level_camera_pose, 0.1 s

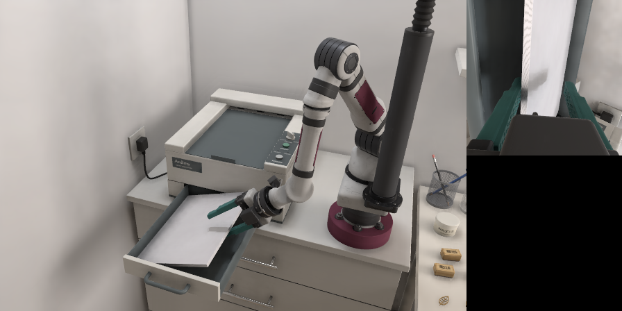R -31 683 821, -72 64 28, -60 -77 23, 51. Camera 779, 0 51 86, 100 0 0
R492671455428564528440423523051

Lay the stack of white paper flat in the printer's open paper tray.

R493673455440576525429435527050
